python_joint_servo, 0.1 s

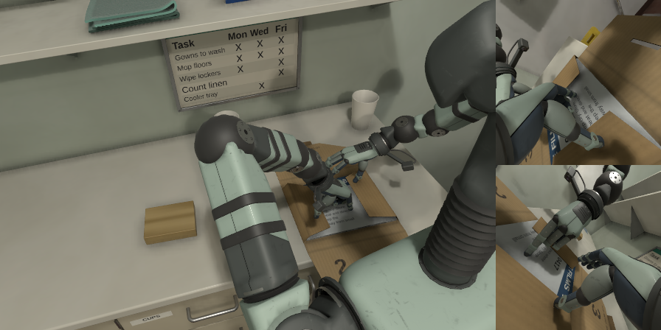R joints 136 36 -1 111 -37 -25 -86, 458 -160 48, 10 35 -93, 25 90 36, 79, tips 13 -4 104, 18 87 105, 4 89 106, -10 90 102. L joints 126 1 46 105 7 -19 -73, 387 -87 21, 1 9 -100, 12 99 9, 58, tips 13 8 103, 13 -90 103, 5 -36 62, -8 -34 56. Torso joints 711. Base. Camera -82 313 737, 69 -26 -67, -41 -91 -7
right.servo_j([2.369, 0.628, -0.014, 1.942, -0.642, -0.432, -1.493])
right.gripper.move(0.079)
right.move_thumb(0.013, -0.004, 0.104)
right.move_index(0.018, 0.087, 0.105)
right.move_middle(0.004, 0.089, 0.106)
right.move_ring(-0.010, 0.090, 0.102)
left.servo_j([2.198, 0.015, 0.802, 1.831, 0.114, -0.334, -1.275])
left.gripper.move(0.058)
left.move_thumb(0.013, 0.008, 0.103)
left.move_index(0.013, -0.090, 0.103)
left.move_middle(0.005, -0.036, 0.062)
left.move_ring(-0.008, -0.034, 0.056)
torso.move(0.711)
base.move(0.000, 0.000, 0.000)

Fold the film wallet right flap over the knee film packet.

right.servo_j([2.364, 0.629, -0.010, 1.936, -0.643, -0.433, -1.491])
right.gripper.move(0.081)
right.move_thumb(0.013, -0.006, 0.104)
right.move_index(0.018, 0.088, 0.104)
right.move_middle(0.004, 0.090, 0.105)
left.servo_j([2.185, 0.017, 0.797, 1.832, 0.109, -0.328, -1.283])
left.gripper.move(0.056)
left.move_thumb(0.013, 0.006, 0.104)
left.move_index(0.013, -0.094, 0.102)
